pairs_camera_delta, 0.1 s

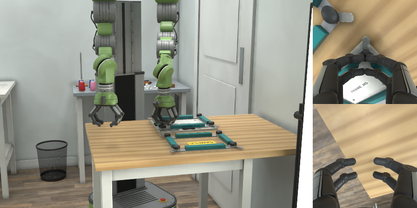R -207 92 1682, 0 98 21, 99 3 -15, 37, tips 18 -26 130, 18 26 131, -18 26 131, -18 -26 130. L 42 99 1869, 4 97 25, -85 -10 52, 1, tips 18 8 126, 18 -9 127, -18 -7 129, -18 7 129. Base. Camera 509, 0 -98 -20

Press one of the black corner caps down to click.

R: position x=+0 y=+2 z=-2 grip=+1 index index_x=+0 index_y=+0 index_z=+0 middle middle_x=+0 middle_y=+0 middle_z=+0 ring ring_x=+0 ring_y=+1 ring_z=+0 | L: position x=+1 y=-9 z=+1 rotation rx=+1.2 ry=+0.0 rz=-0.5 grip=-1 thumb thumb_x=+0 thumb_y=-6 thumb_z=+0 index index_x=+0 index_y=+9 index_z=-3 middle middle_x=+0 middle_y=+10 middle_z=-6 ring ring_x=+0 ring_y=-10 ring_z=-6 | base forward=+0 left=+0 turn_left=+0.0
